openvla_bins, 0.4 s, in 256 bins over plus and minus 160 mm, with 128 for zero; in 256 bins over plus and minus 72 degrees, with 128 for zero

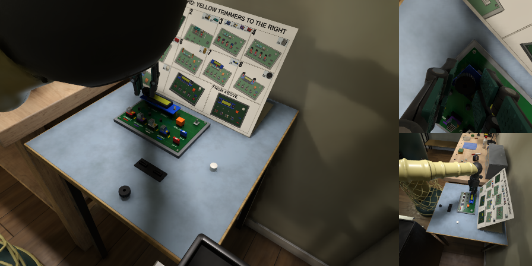R -153 -133 725, -9 71 70, 99 13 0, 31. Base. Camera 494, 9 -71 -70

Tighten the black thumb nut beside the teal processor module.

127 128 128 128 128 128 29 128 128 128
